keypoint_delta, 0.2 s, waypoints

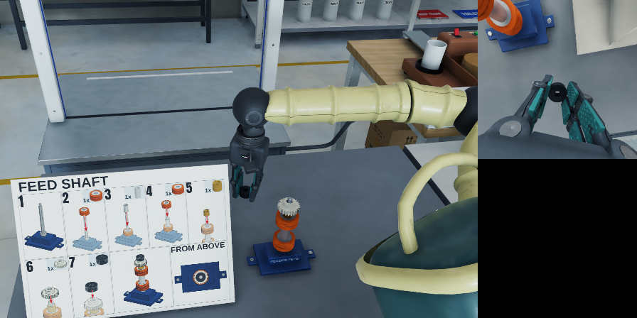R 49 738 842, -1 100 1, -96 -1 29, 28. Base. Camera 850, 3 61 79, 100 -4 0

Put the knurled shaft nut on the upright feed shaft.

R515471479495500513508501484 B500500500
